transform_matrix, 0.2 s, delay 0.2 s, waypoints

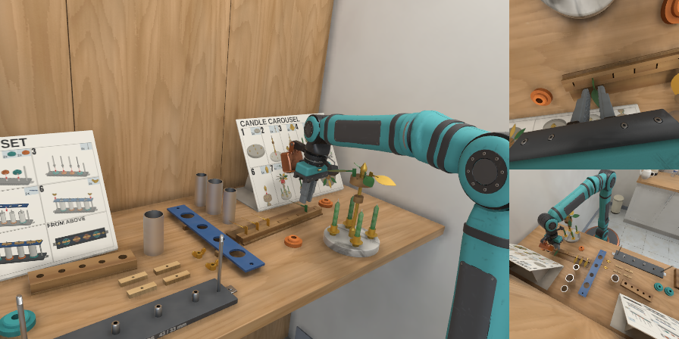R 616 -278 63, 10 -1 -99, 12 99 0, 16. Camera 56 700 517, 59 -74 -32, -77 -64 8
matrix: -0.988 0.119 0.102 0.616 0.118 0.993 -0.013 -0.278 -0.103 -0.001 -0.995 0.063; gripper: 0.016

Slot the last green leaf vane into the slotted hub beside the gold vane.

matrix: -0.988 0.119 0.102 0.616 0.118 0.993 -0.013 -0.278 -0.103 -0.001 -0.995 0.050
